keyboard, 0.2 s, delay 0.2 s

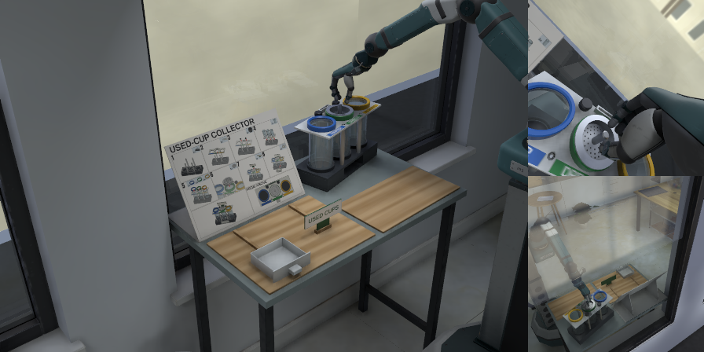R 240 805 1912, -1 100 1, -68 -2 73, 24, tips 15 27 125, 21 66 125, 4 67 126. Base. Camera 1077, -1 50 87, 100 3 0

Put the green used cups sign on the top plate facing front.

> d37 f8 s17 i1 e1 x1
